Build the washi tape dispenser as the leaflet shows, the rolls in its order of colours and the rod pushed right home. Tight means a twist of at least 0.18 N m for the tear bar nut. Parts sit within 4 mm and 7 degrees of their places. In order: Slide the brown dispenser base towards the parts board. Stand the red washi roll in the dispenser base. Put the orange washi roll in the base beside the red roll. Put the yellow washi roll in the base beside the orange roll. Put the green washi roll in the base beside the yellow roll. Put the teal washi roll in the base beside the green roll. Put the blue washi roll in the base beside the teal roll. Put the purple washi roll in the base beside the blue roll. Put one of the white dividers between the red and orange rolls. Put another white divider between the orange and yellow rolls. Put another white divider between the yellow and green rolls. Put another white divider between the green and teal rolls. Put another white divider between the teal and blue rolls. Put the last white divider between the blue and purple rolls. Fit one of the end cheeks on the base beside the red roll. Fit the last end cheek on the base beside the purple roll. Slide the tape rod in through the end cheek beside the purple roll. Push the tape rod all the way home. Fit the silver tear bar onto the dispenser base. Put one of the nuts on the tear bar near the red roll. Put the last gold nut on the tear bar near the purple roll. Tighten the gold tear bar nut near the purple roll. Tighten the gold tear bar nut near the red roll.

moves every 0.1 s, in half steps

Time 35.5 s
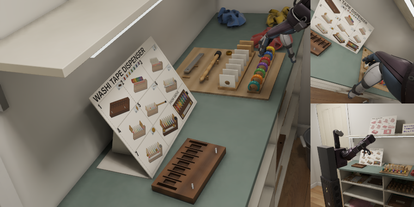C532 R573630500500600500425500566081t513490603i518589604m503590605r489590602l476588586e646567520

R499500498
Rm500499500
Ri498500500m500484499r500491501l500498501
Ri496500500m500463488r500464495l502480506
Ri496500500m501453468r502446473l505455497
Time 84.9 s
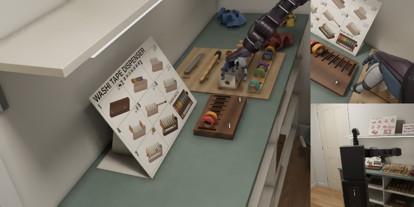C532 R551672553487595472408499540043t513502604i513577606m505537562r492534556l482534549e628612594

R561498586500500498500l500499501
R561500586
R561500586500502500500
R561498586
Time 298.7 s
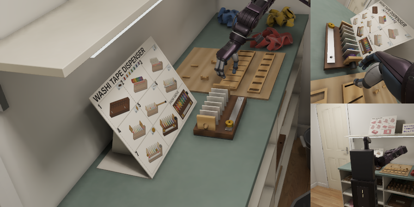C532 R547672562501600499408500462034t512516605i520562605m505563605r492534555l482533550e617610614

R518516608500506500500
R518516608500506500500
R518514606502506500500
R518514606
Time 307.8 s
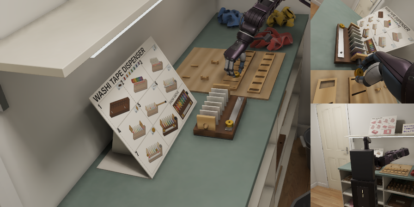C532 R553672557500600502412500453019t512524604i520555605m505554605r492536547l482535543e621615617

R493482391e423474453
R494488395e425476448
R494514418500498502500e439494457
R498540444t501514496i499493498m500492497
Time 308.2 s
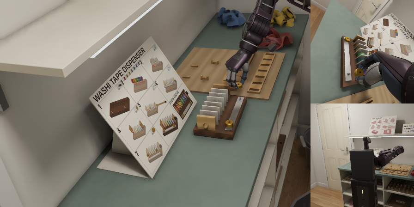C532 R552673537499600502412500452019t512524604i520555605m505554605r492536547l482535543e605611606

R499546473t501516495i499492498m500491496
R500540492t501514496i499493498m500492497
R500522498t501511497i499494498m500493497
hold
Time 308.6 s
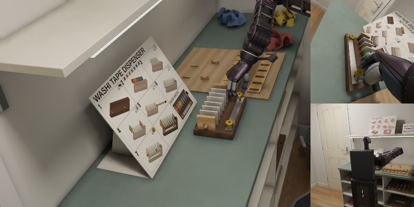C532 R552680535499600501412500452019t512523604i520555605m505554605r492536547l482535543e600616605

R500500498
Rt501512497i500495499
hold
hold
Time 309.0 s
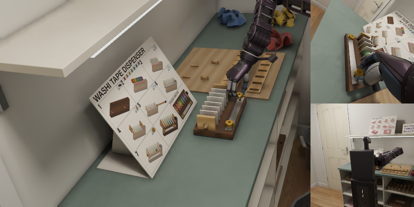C532 R552680535499600501412500452019t512523604i520555605m505554605r492536547l482535543e600616605

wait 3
R502498499
R504500499
R504500501
R504500501
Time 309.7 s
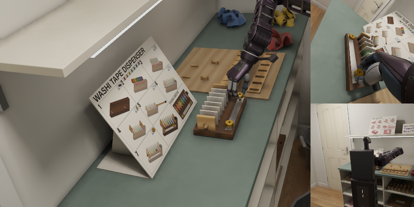C532 R552680536499600501412500452019t512523604i520555605m505554605r492536547l482535543e601617605

hold
R502502499
hold
R500502498
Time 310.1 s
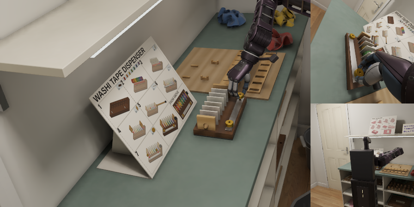C532 R552681536499600501412500452019t512523604i520555605m505554605r492536547l482535543e601617605

R500502500
R502502500
R502500500
hold
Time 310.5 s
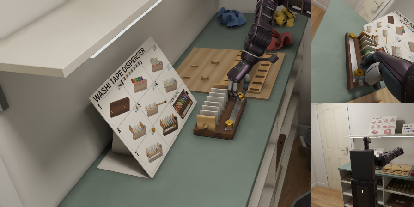C532 R553681536499600501412500452019t512523604i520555605m505554605r492536547l482535543e601617606

R499498498
R497500495
hold
R501500494
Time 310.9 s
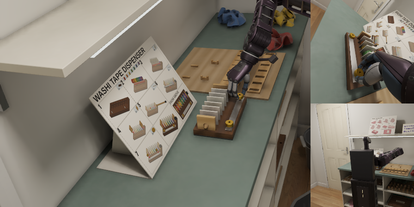C532 R552681536499600501412500452019t512523604i520555605m505554605r492536547l482535543e601617605

hold
R503500497
R504500499
hold
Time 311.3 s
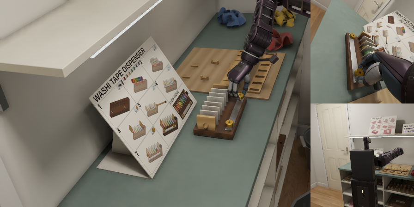C532 R553681536499600501412500452019t512523604i520555605m505554605r492536547l482535543e601617605

R502500500
hold
R500500500
R500502498
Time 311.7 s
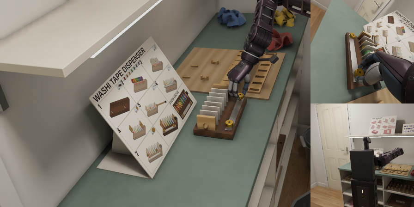C532 R553681536499600501412500452019t512523604i520555605m505554605r492536547l482535543e601617606

R500504498
R500506498
hold
hold
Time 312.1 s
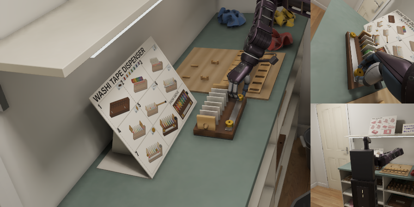C532 R552683536499600501412500452019t512523604i520555605m505554605r492536547l482535543e601618606

Rt501513496i498494498
Rt501512496
R500500498t501512497
Rt501506499i500497500m500497499
R500498498t500500501i501500500m500500501
R500496498t500498500i501502500m500502500
Rt500496500i500504500m500504500
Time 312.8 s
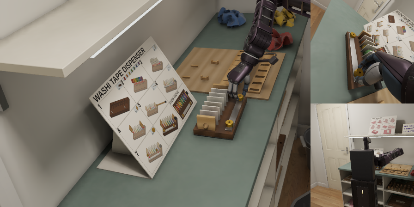C532 R552682536499600501412500452022t512522605i521556605m505556606r492536547l482535543e601618605

R501496496t500495499i500505500m500506499r500500501l500500501
R501490496r500498503l501498502
R500480498t500498500i500502500r500499505l500498504
R500470498r500499503l500499503
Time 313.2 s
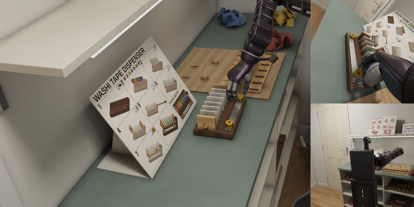C532 R552680536499600501412500452032t512517604i521561605m505561605r492534550l482533545e601617605

R502452499r500500502l500500502e513462499
R500428498r500500502l500501503
R500426498
R500444498r500500502l500500501
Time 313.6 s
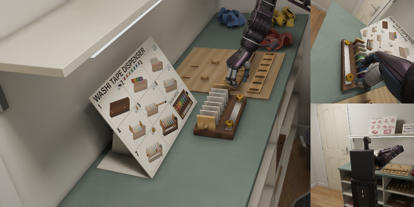C532 R552667536499600502412500452032t512517605i520561605m505562605r492534553l482534548e604608605

R500466498r500500502l500500501
R500486498499500498500
hold
R501500496500500500500r500500501l501499501
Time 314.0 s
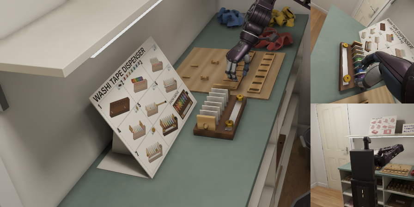C532 R552663536500600501412500452032t512517605i520561605m505562605r492534555l482534549e605606605

hold
hold
B501502504
B503508516
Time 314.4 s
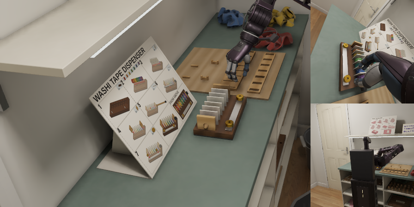C532 R552663536499600501412500452032t512517605i520561605m505562605r492534556l482533550e605606605

B505516532
B507524547
B509530559
B510533566
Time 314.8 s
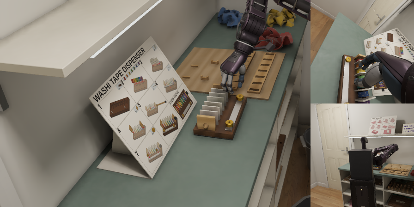C532 R544663513499600501419500441032t512517605i520561605m505562605r492534556l482533550e586606588

B509534568
B509533565
B508529557
B507522544
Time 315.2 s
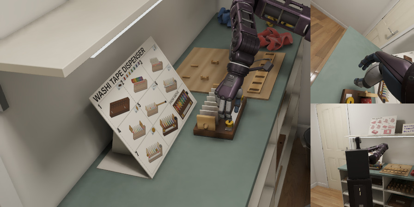C532 R537663482499600501431500428032t512517605i520561605m505562605r492534556l482533550e564606561

B504515530
B502507514
B503504510
B507508521
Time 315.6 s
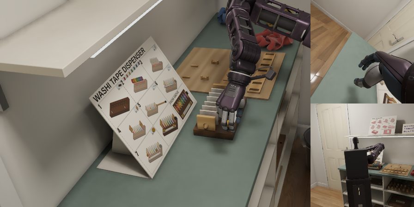C532 R536663468499600501437500422032t512517605i520561605m505562605r492534556l482533550e558606552

B513515539
B518522553
B521526563
B521528566
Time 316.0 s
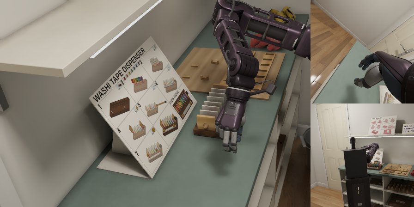C532 R532663442499600501449500414032t512517605i520561605m505562605r492534556l482533550e542606528

B521528566
B519525561
B517521552
B512515538
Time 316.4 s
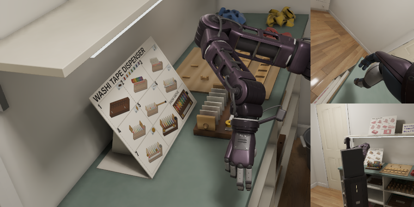C532 R533663410499600501466500406032t512517605i520561605m505562605r492534556l482533550e527606497

B507509522
hold
hold
hold
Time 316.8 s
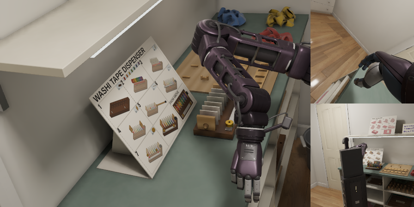C532 R535663404499600500470500405032t512517605i520561605m505562605r492534556l482533550e525606490

hold
hold
hold
hold
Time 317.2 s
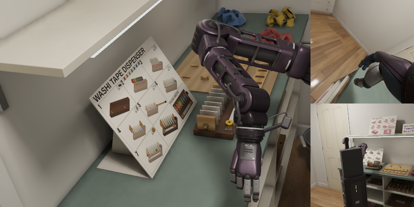C532 R535663404499600500470500405032t512517605i520561605m505562605r492534556l482533550e525606490

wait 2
R502500499
Re498498500
hold
Re496494499
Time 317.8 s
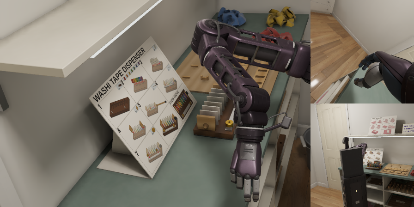C532 R535663404499600500470500405032t512517605i520561605m505562605r492534556l482533550e525605490

hold
Re497492497
R502502499e497492497
Re495490497
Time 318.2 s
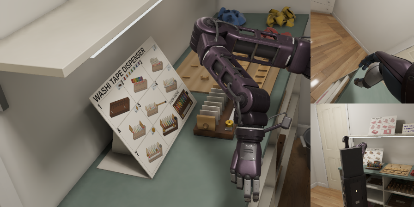C532 R535663404499600500470500405032t512517605i520561605m505562605r492534556l482533550e524604489

Re494492499
Re495490497
Re495490497
Re493490496
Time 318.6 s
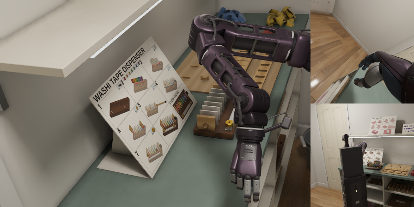C532 R535663404499600500470500405032t512517605i520561605m505562605r492534556l482533550e523601489

Re493490496
Re495490497
Re495490497
Re495488497
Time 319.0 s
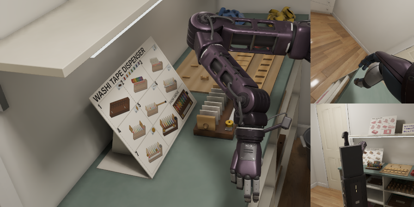C532 R535663404499600500470500405032t512517605i520561605m505562605r492534556l482533550e522599487

Re495490497
Re495492497
Re495490497
Re495490495
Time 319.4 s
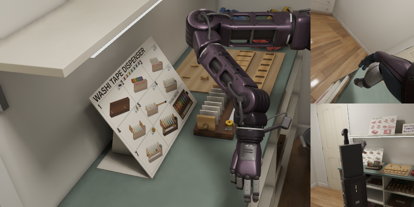C532 R535663404499600500470500405032t512517605i520561605m505562605r492534556l482533550e521597486

Re495488495
Re497488495
Re497490495
Re499492498
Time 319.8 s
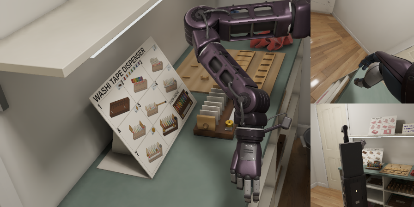C532 R535663404499600500470500405032t512517605i520561605m505562605r492534556l482533550e520594485

R502500500e499492498
Re499492498
Re502496499
Re502494499
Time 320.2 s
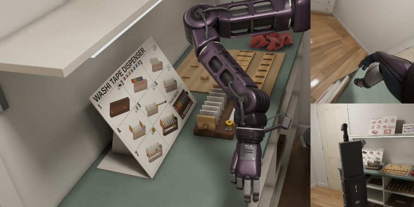C532 R535663404499600500470500405032t512517605i520561605m505562605r492534556l482533550e520593484

Re503490497
Re503490497
Re503490497
Re503490497
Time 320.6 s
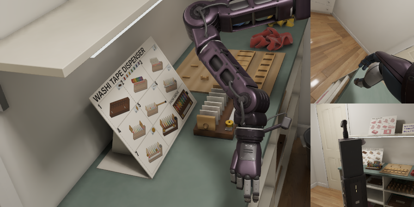C532 R535663404499600500470500405032t512517605i520561605m505562605r492534556l482533550e520591483

Re503490497
Re505492497
Re505490497
Re505490497
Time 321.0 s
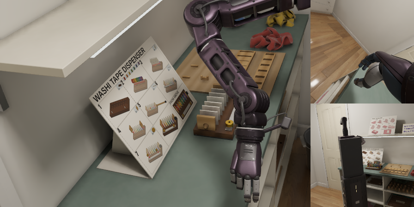C532 R535663404499600500470500405032t512517605i520561605m505562605r492534556l482533550e521588483

Re505492497
Re507492498
Re507488496
Re507488496
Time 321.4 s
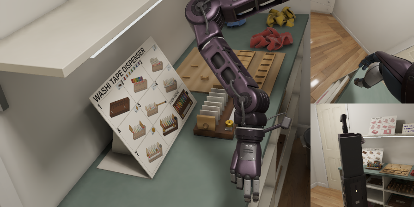C532 R535663404499600500470500405032t512517605i520561605m505562605r492534556l482533550e522586482

Re509490498
Re509488496
Re509486496
Re509488496
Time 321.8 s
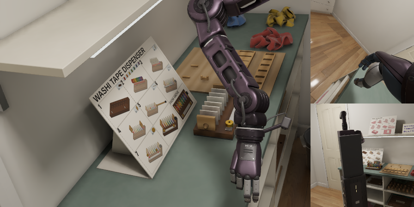C532 R535663404499600500470500405032t512517605i520561605m505562605r492534556l482533550e524584481

Re509488496
Re511488497
Re511488497
Re509490496
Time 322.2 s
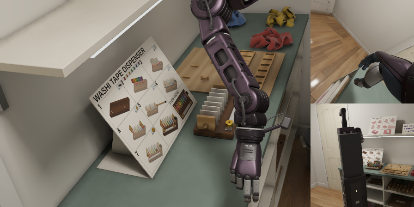C532 R535663404499600500470500405032t512517605i520561605m505562605r492534556l482533550e527581479

R502498499e507492498
Re507492498
Re507492498
Re506494500
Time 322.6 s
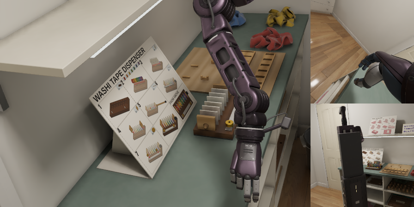C532 R535663404499600500470500405032t512517605i520561605m505562605r492534556l482533550e528579479

hold
Re502494499
hold
Re504496499
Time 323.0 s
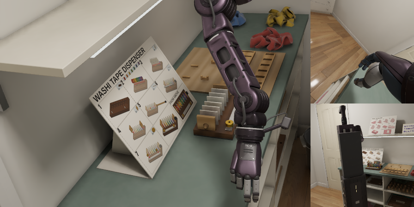C532 R535663404499600500470500405032t512517605i520561605m505562605r492534556l482533550e529578478

R502498500
hold
hold
R502498499
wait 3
R505498495498500500500
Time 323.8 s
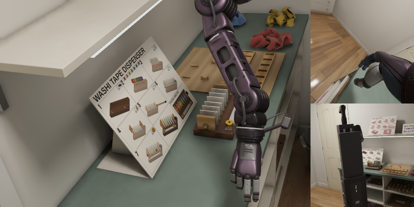C532 R535663404499600500470500405032t512517605i520561605m505562605r492534556l482533550e529578478

R511498490493498496500
R518498486489496495500
R520498485483496494500e519530523
R523496483480496491500e526538534
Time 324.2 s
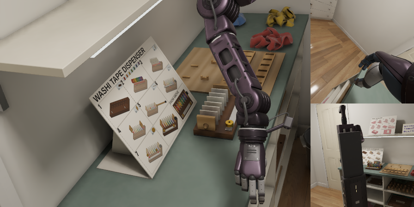C532 R538663401503600492472493404032t512517605i520561605m505562605r492534556l482533550e531582481

R522496487475498492500
R519494490473498493500
R513494499470498494500
R503496511469498498500
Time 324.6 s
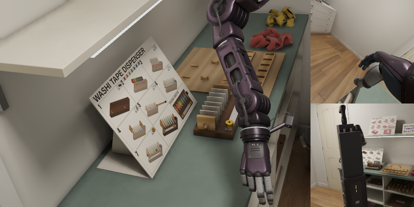C532 R541661399509596473473476407032t512517605i520561605m505562605r492534556l482533550e539590489

R497500528470500503500
R490502545474500506500
R485508566479500511500
R484514587483498516500
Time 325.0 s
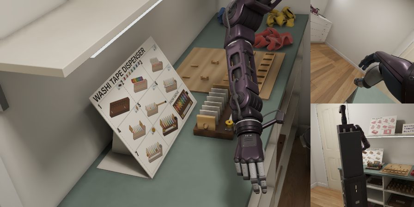C532 R539662408505589455475458413032t512517605i520561605m505562605r492534556l482533550e552598503

R484518610489496520500
R488522629495494521500e572500581
R494524643502492523500e573492579
R503522658509488523500e571480578
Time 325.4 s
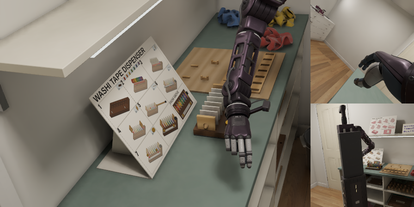C532 R536666431495587451484451415032t512517605i520561605m505562605r492534556l482533550e567599521

R512518664515484522500e562470572
R518512672519478521500e557460568
R525504669523474516500e548454562
R528498666526474513500e541450556
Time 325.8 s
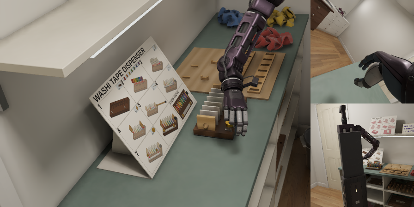C532 R540669473487591461507462408032t512517605i520561605m505562605r492534556l482533550e580590536

R529490660529472509500e533446550
R530480650530470506500e524446543
R529474637528470503500e520448536
R524470622525472500500e513454528
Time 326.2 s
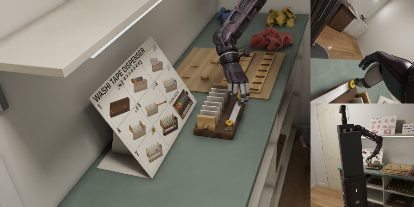C532 R546665507488597478530482406032t512517605i520561605m505562605r492534556l482533550e586578546

R522466609523474498500e506456524
R517466593522478495500e503460519
R514470574518482494500e503468513
R510474556516484496500e499474510
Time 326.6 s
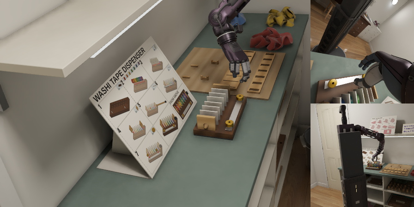C532 R551658529493599492545496411032t512517605i520561605m505562605r492534556l482533550e588570550

R508478539511488497500e498480508
R504486524507494498500
R501494511504498499500
hold
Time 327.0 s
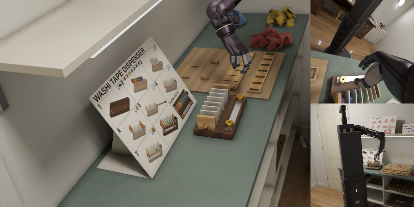C532 R552655536495600497550500414032t512517605i520561605m505562605r492534556l482533550e587566551

hold
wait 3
R499498496
hold
R499500496
